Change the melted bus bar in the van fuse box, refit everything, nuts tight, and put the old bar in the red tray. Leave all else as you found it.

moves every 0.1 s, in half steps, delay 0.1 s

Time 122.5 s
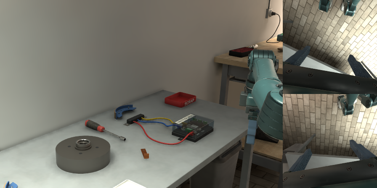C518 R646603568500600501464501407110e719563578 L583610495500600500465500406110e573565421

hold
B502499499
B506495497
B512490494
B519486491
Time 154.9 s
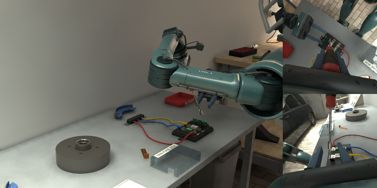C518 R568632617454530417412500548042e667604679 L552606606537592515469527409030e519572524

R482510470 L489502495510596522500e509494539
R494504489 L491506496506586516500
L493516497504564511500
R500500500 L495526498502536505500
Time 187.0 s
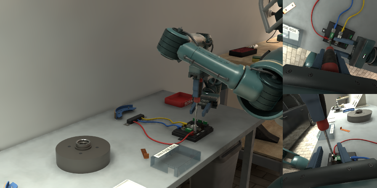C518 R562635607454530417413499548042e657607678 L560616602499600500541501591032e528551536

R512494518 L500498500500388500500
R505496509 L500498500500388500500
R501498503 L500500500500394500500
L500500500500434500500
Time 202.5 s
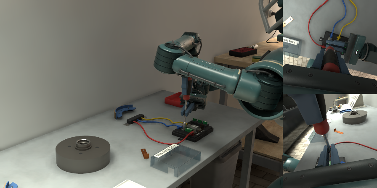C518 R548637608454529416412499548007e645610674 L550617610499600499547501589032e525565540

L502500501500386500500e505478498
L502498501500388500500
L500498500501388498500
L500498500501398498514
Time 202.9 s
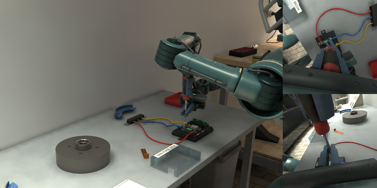C518 R548637608454529416412499548007e645610674 L550617610500600499463501593032e526561540

L500498500500434500500
L500500500
hold
L500500500500508500500
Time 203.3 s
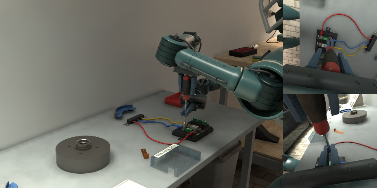C518 R548638608454529417413499549007e645610674 L550617610500600499423500564046e526559539

L500500500500550500500
L500500500500594500500
L498500499500612500500
L500500500500614500500
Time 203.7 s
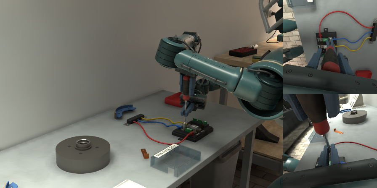C518 R548638608454530417413499548007e645610674 L550617610500600499452501588046e526560540

L500500500500616500500
L500500500500616500500
L500500500500618500500
L500500500500618500500e498506499
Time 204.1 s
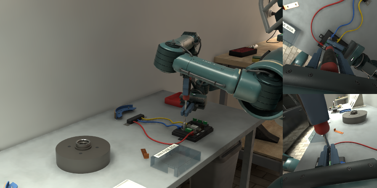C518 R548638608454529416413499548007e645610674 L550617610500600499536501593046e525564540

L501500498500618500500
L500500500500616500500
L500502500500616500500
L500500500500618500500
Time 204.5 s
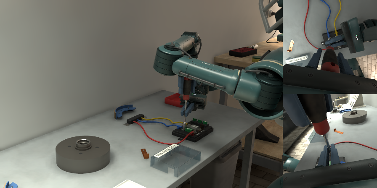C518 R548638608454529417413499548007e645610674 L550617610500600499595500531046e524567540

L500500500500616500500
L500500500500616500500
L500500500500616500500
L500500500498618499500
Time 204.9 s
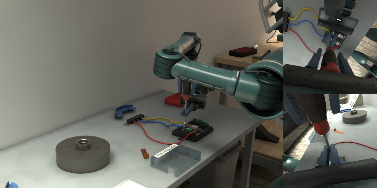C518 R548638608454530416413499548007e645610674 L550617610500600500584500446046e524570540

L500500500500618500500
L500500500500616500500
L501500498500616500500
L502500501500618500500e500500500
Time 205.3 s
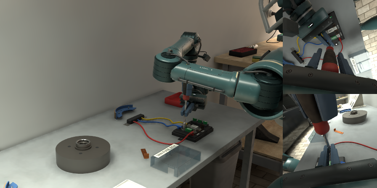C518 R548638608454530416413499548007e645610674 L550617610500600500511500401046e523573541

L500500500500616500500
L500500500500616500500
L500500500500618500500
L500500500499616502500
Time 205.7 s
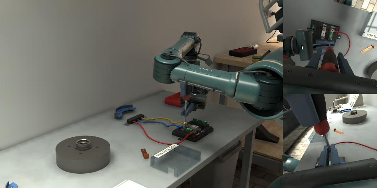C518 R548638608454529416413499548007e645610674 L550617610500600500430500429046e523574541

L500500500499618502500
L500500500498608499460
L500500500498566499460
L500500500500524500460
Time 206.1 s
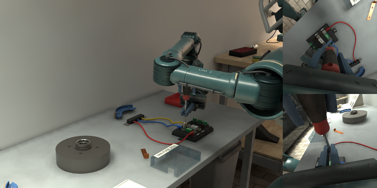C518 R548638608454529416413499548007e645610674 L550617610500600499400500507045e523575542

L500500500500504500464
hold
hold
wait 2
L500498500500476500500
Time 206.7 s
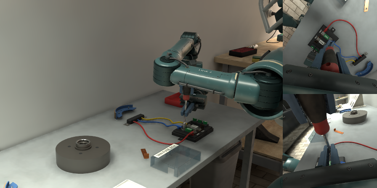C518 R548638608454529416412499548007e645610674 L550617610500600499402500518034e523576542

L500498500500450500500
L500498500501422498500
L500498500501398498500
L500498500500388500500
